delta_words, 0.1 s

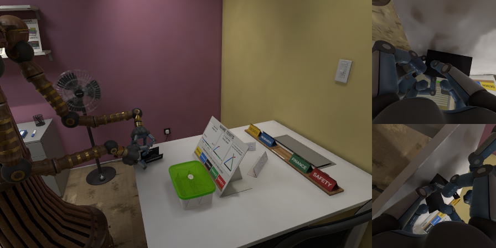R -315 796 1184, 47 70 54, 69 -67 28, 16, tips 0 -2 179, 35 0 132, 0 34 132, -34 0 132. L -322 766 1232, 19 73 -65, 27 60 75, 15, tips 0 0 178, 35 0 132, 0 -35 132, -34 0 132. Base. Camera 814, -2 42 91, 100 5 0

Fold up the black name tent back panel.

R left 1 tipaway 0 open 6t500493503i500500500m500500500r500500500 L left 14 down 2 away 26 tipaway 0 open 1t500500500i500500500m500500500r500500501 B500500500
